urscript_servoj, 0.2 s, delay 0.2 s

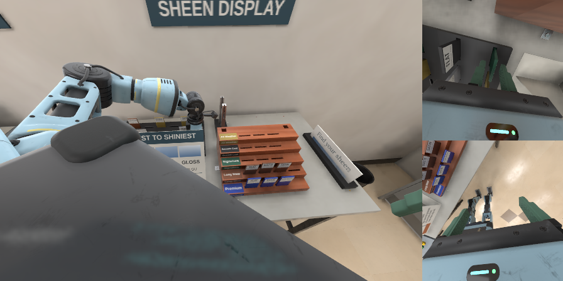R joints 114 56 -80 126 -68 103 -107, 317 -235 344, 0 0 -100, 1 -100 0, 110. L joints 103 58 -117 98 -90 67 -13, 443 362 79, 0 0 -100, -79 -62 1, 31. Torso joints 515. Base. Head 33 47. Camera 82 44 589, 57 38 -73, 55 -83 0
servoj([1.9976, 0.9814, -1.3921, 2.2044, -1.1868, 1.7994, -1.8676]) # right
rq_move(0) # right
servoj([1.7906, 1.0074, -2.0412, 1.7056, -1.5769, 1.1667, -0.2195]) # left
rq_move(183) # left
set_torso([0.515])
set_base([0.000, 0.000, 0.0000])
set_head([0.5845, 0.8233])

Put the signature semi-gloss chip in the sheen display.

servoj([1.7834, 1.0042, -2.0418, 1.7005, -1.5793, 1.1608, -0.2287]) # left
rq_move(255) # left
set_base([0.000, 0.000, 0.0001])
